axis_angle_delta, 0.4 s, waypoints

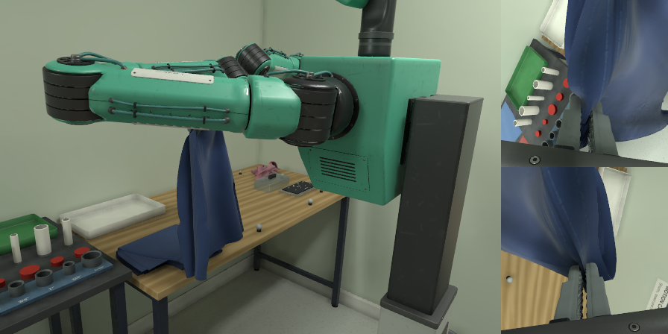R 510 36 538, 66 -1 -75, 71 33 62, 5. L 478 163 509, 68 -7 -73, -70 -35 -62, 8. Base. Camera -305 867 702, 61 -74 -27, -77 -64 3

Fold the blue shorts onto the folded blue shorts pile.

right position: 0.0 0.0 0.0; rotation: -0.15 -0.70 0.70 0.1; gripper: 0.0
left position: 0.0 0.0 0.0; rotation: -0.67 -0.52 0.53 0.1; gripper: 0.5
